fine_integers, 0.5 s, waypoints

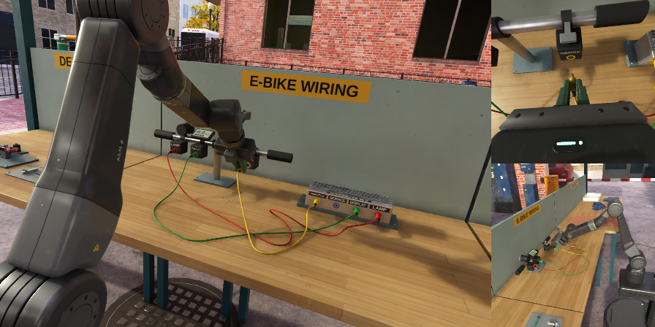R 700 -12 915, 60 0 -80, -1 -100 0, 11. Base. Camera -145 -336 1208, 90 33 -30, 37 -93 9
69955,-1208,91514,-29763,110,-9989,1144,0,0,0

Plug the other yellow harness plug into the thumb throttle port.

73267,-1198,91477,-29767,111,-9983,42,49,-7,7
